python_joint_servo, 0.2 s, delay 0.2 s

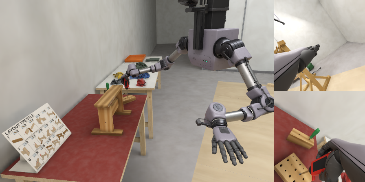R joints 3 51 71 12 -60 57, 408 -752 195, -9 -15 -98, 50 -86 9, 31, tips -7 19 121, 22 61 123, 5 70 125, -13 77 122, -32 65 110. L joints -10 41 102 -23 -73 82, 436 609 269, 21 42 -88, -40 -79 -47, 29, tips 55 -104 74, 30 -143 97, 5 -153 102, -20 -145 97, -44 -122 85. Torso joints 578. Base. Camera 932 1067 801, -31 -89 -34, -93 35 -6
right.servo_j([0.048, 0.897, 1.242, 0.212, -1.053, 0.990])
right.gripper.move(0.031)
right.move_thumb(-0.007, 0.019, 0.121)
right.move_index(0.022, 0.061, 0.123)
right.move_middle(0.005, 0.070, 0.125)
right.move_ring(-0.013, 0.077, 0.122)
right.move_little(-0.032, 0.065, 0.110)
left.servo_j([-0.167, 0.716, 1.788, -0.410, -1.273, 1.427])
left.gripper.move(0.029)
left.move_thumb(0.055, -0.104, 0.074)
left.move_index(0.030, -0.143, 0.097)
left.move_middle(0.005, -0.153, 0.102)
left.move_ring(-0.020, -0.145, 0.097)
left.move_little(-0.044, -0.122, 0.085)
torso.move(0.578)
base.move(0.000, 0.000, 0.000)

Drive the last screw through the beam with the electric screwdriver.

right.servo_j([0.061, 0.874, 1.214, 0.189, -1.035, 0.983])
right.gripper.move(0.016)
right.move_thumb(0.011, 0.066, 0.103)
right.move_index(0.020, 0.042, 0.114)
right.move_middle(0.005, 0.055, 0.119)
right.move_ring(-0.011, 0.070, 0.121)
right.move_little(-0.031, 0.065, 0.110)
left.servo_j([-0.169, 0.719, 1.789, -0.408, -1.272, 1.429])
